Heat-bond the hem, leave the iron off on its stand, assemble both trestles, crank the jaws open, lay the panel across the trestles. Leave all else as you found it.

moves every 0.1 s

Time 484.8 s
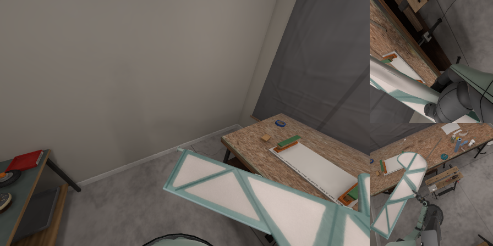C537 R616665267557463573517593533011t519547647i527576651m504577652r483576647e492671242 E492537

hold
B501500501
B502500500
B504500498
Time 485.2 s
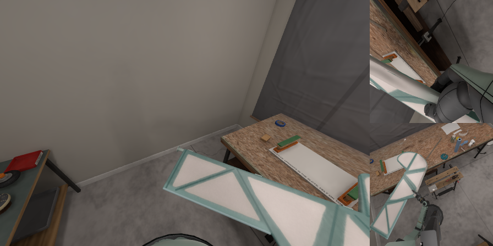C537 R616665267557463573517593533011t519547647i527576651m504577652r483576647e492671242 E492537

B505500496
B506500495
B507500494
B509500494
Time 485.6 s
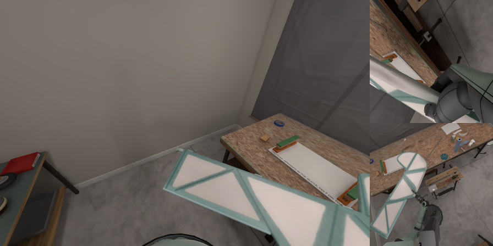C537 R616665267557464574517593533011t519547647i527576651m504577652r483576647e493671242 E492537

B509500493
B509500492
B510500492
B511500492
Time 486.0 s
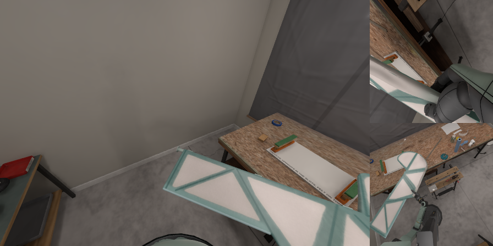C537 R616665267557463574517593533011t519547647i527576651m504577652r483576647e493671242 E492537

B511500492
B510500493
B510500493
B509500493
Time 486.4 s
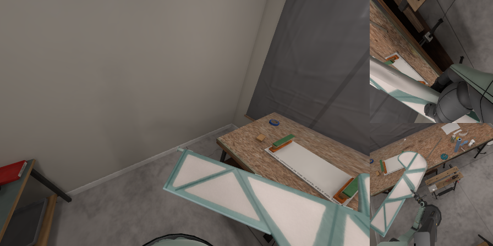C537 R616665267557463573517593533011t519547647i527576651m504577652r483576647e493671242 E492537

B509500494
B508500495
B507500495
B506500496
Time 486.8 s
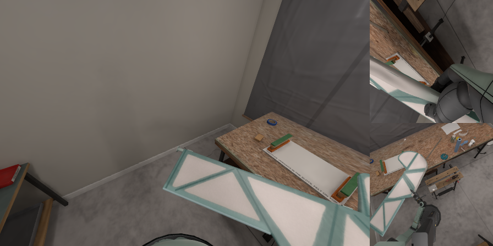C537 R616665267557464574517593533011t519547647i527576651m504577652r483576647e493671242 E492537

B505500497
B504500498
B503500499
hold
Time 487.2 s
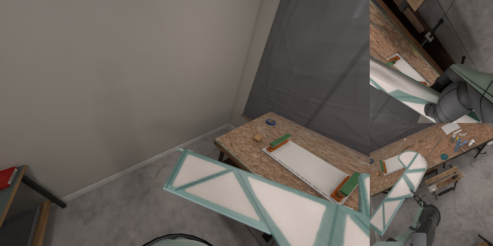C537 R616665267557463573517593533011t519547647i527576651m504577652r483576647e492671242 E492537

B501500500
B501500499
B503500498
B504500498
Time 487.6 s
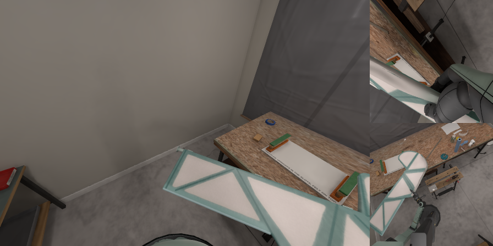C537 R616665267557463574517593533011t519547647i527576651m504577652r483576647e492671242 E492537

B505500496
B507500495
B508500494
B508500493
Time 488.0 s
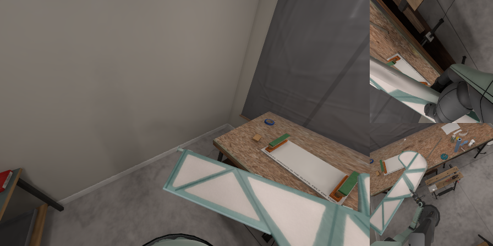C537 R616665267557463574517593533011t519547647i527576651m504577652r483576647e493671242 E492537

B509500493
B510500493
B510500493
B510500492
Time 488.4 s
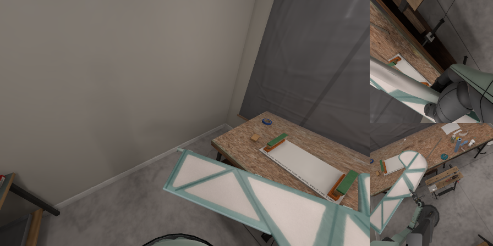C537 R616665267557463574517593533011t519547647i527576651m504577652r483576647e493671242 E492537

B510500492
B511500493
B510500493
B509500493
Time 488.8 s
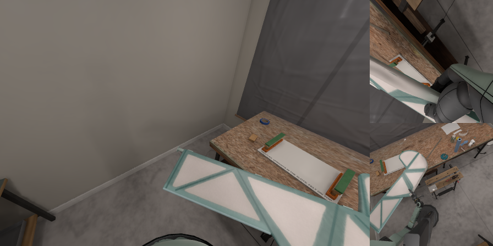C537 R616665267557463573517593533011t519547647i527576651m504577652r483576647e492671242 E492537

B509500494
B508500495
B507500495
B506500496
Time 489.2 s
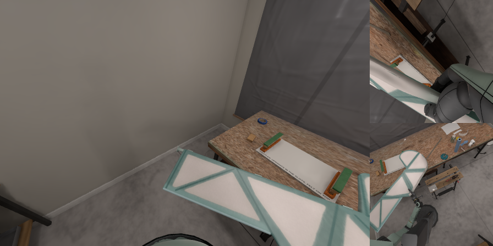C537 R616665267557464574517593533011t519547647i527576651m504577652r483576647e492671242 E492537

B505500497
hold
B502500499
hold
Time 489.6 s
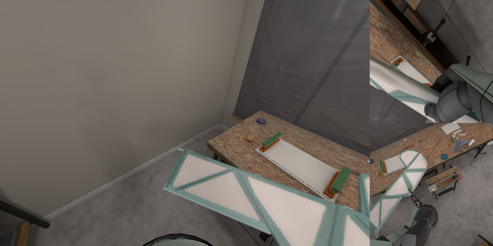C537 R616665267557464573517593533011t519547647i527576651m504577652r483576647e492671242 E492537

hold
B501500500
B503500498
B505500497
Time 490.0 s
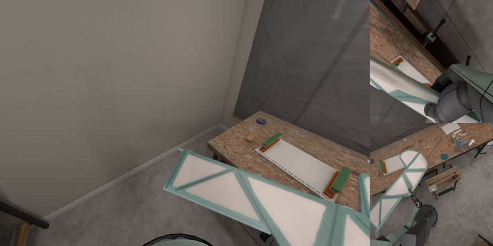C537 R616665267557463573517593533011t519547647i527576651m504577652r483576647e492671242 E492537

B506500496
B507500495
B508500494
B509500493
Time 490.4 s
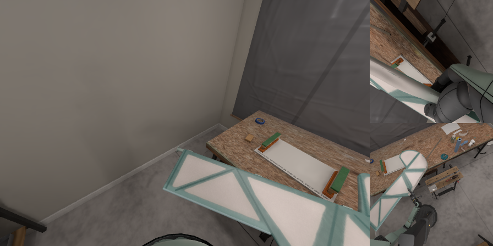C537 R616665267557464574517593533011t519547647i527576651m504577652r483576647e493671242 E492537

B510500493
B510500493
B510500492
B510500492
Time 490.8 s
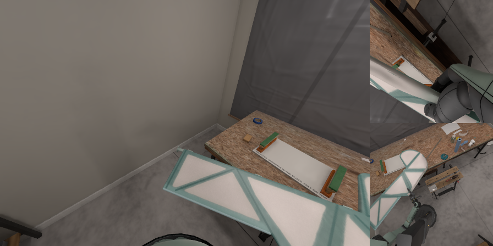C537 R616665267557463574517593533011t519547647i527576651m504577652r483576647e493671242 E492537

B510500493
B510500493
B510500493
B509500493
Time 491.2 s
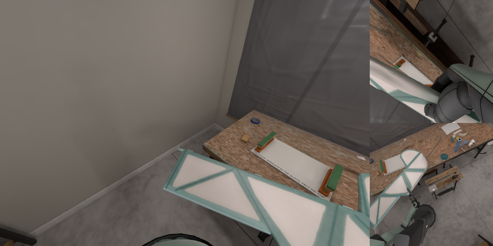C537 R616665267557463574517593533011t519547647i527576651m504577652r483576647e492671242 E492537

B508500494
B508500495
B507500496
B506500496
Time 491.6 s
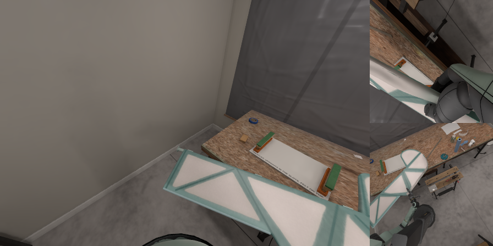C537 R616665267557463573517593533011t519547647i527576651m504577652r483576647e492671242 E492537

B504500497
B503500498
hold
hold
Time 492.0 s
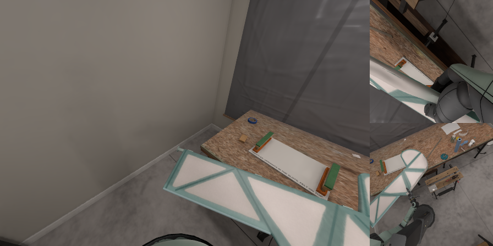C537 R616665267557464573517593533011t519547647i527576651m504577652r483576647e492671242 E492537

B501500500
B502500499
B504500498
B505500497
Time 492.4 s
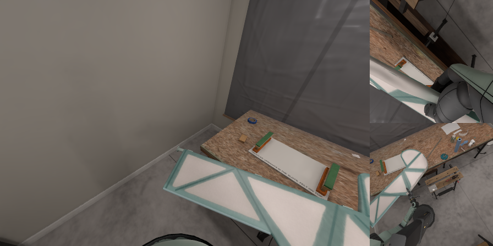C537 R616665267557463573517593533011t519547647i527576651m504577652r483576647e492671242 E492537

B506500495
B507500494
B508500494
B509500494
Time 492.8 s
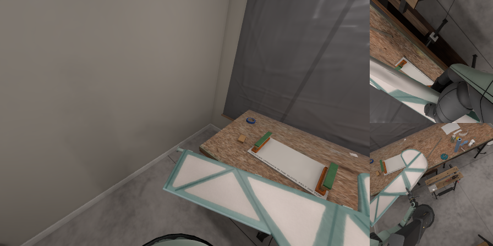C537 R616665267557463574517593533011t519547647i527576651m504577652r483576647e493671242 E492537

B510500493
B510500492
B510500492
B510500493
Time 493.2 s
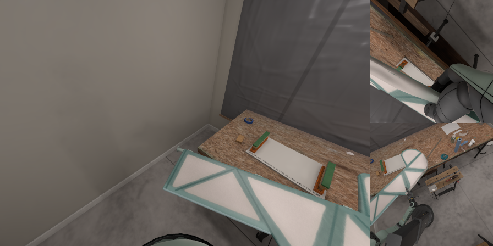C537 R616665267557464574517593533011t519547647i527576651m504577652r483576647e493671242 E492537

B510500493
B510500493
B510500493
B509500494
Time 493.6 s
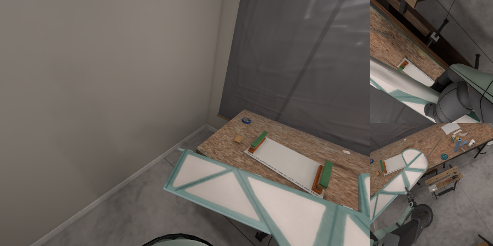C537 R616665267557463573517593533011t519547647i527576651m504577652r483576647e493671242 E492537

B509500494
B508500495
B506500495
B505500496
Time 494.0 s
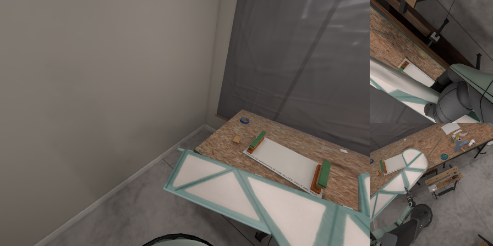C537 R616665267557464574517593533011t519547647i527576651m504577652r483576647e493671242 E492537

B504500498
B503500499
hold
hold
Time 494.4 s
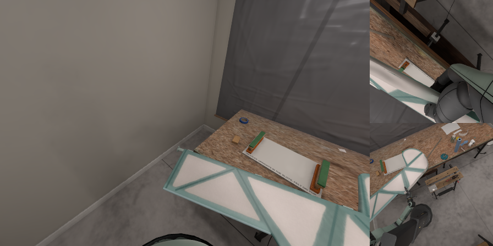C537 R616665267557464573517593533011t519547647i527576651m504577652r483576647e492671242 E492537

B501500499
B502500499
B503500498
B504500498
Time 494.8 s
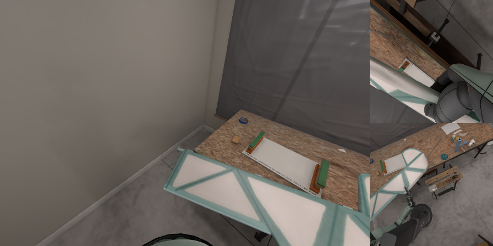C537 R616665267557463573517593533011t519547647i527576651m504577652r483576647e493671242 E492537

B505500497
B505500496
B506500495
B507500495
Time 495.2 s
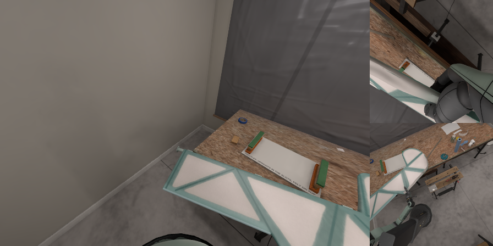C537 R616665267557464574517593533011t519547647i527576651m504577652r483576647e493671242 E492537

B508500494
B509500493
B510500493
B510500493
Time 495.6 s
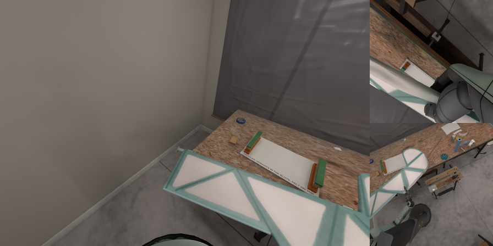C537 R616665267557463574517593533011t519547647i527576651m504577652r483576647e493671242 E492537

B511500492
B512500491
B513500491
B513500491
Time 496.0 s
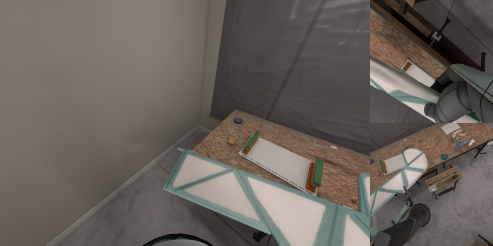C537 R616665267557463574517593533011t519547647i527576651m504577652r483576647e493671242 E492537

B514500490
B514500490
B515500489
B516500489
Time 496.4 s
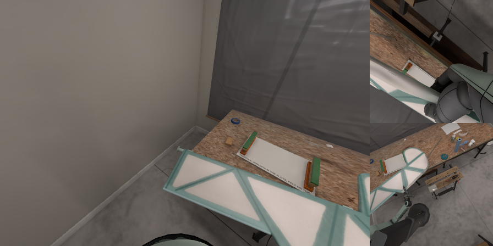C537 R616665267557463574517593533011t519547647i527576651m504577652r483576647e493671242 E492537

B516500489
B516500488
B516500488
B517500488
